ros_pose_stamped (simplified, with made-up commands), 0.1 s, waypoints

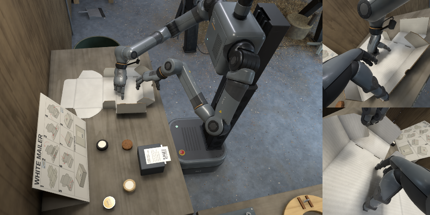R 576 -32 15, 1 2 -100, 23 97 2, 67, tips 17 -12 122, 28 100 125, 6 44 75, -13 41 67. L 432 36 124, 2 -2 -100, -95 31 -2, 90, tips 17 7 124, 28 -100 125, 6 -99 125, -17 -100 121. Base. Camera 580 927 1105, -16 -59 -79, -99 13 10
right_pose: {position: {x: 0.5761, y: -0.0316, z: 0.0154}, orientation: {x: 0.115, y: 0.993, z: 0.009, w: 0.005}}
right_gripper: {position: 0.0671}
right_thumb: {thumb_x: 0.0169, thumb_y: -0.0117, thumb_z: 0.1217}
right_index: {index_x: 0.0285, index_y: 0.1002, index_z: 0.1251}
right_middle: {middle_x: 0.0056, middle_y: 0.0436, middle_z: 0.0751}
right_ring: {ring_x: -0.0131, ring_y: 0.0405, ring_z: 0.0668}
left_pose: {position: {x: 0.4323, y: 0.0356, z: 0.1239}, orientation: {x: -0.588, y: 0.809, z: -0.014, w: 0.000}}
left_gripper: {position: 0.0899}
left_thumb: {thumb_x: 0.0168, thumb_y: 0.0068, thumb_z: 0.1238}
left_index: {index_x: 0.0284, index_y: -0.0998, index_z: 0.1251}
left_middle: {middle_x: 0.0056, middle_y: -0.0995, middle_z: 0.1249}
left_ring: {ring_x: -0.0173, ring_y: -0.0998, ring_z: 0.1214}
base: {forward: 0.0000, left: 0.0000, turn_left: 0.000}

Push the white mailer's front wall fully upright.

right_pose: {position: {x: 0.5752, y: -0.0346, z: -0.0001}, orientation: {x: 0.113, y: 0.994, z: 0.008, w: 0.003}}
right_gripper: {position: 0.0523}
right_thumb: {thumb_x: 0.0157, thumb_y: -0.0055, thumb_z: 0.1226}
right_index: {index_x: 0.0276, index_y: 0.0882, index_z: 0.1272}
right_middle: {middle_x: 0.0056, middle_y: 0.0442, middle_z: 0.0746}
right_ring: {ring_x: -0.0130, ring_y: 0.0398, ring_z: 0.0663}
left_pose: {position: {x: 0.4287, y: 0.0230, z: 0.0502}, orientation: {x: -0.633, y: 0.774, z: -0.005, w: -0.001}}
left_gripper: {position: 0.0897}
left_thumb: {thumb_x: 0.0169, thumb_y: 0.0067, thumb_z: 0.1239}
left_index: {index_x: 0.0280, index_y: -0.0997, index_z: 0.1251}
left_middle: {middle_x: 0.0056, middle_y: -0.0997, middle_z: 0.1248}
left_ring: {ring_x: -0.0169, ring_y: -0.0994, ring_z: 0.1213}
